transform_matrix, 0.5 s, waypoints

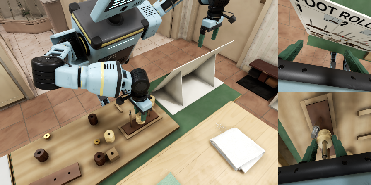R 527 -160 82, 0 0 -100, -100 8 0, 40. L 483 343 252, 0 0 -100, 0 -100 0, 110. Base. Camera 900 -457 702, -56 44 -71, 64 77 -2
right matrix: -0.077 -0.997 -0.002 0.527 -0.997 0.077 0.001 -0.160 -0.001 0.003 -1.000 0.082; gripper: 0.040
left matrix: 1.000 -0.001 0.000 0.483 -0.001 -1.000 -0.001 0.343 0.000 0.001 -1.000 0.252; gripper: 0.110
base: 0.000 0.000 0.000

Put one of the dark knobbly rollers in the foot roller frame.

right matrix: -0.077 -0.997 -0.002 0.527 -0.997 0.077 -0.012 -0.160 0.012 0.001 -1.000 0.088; gripper: 0.058
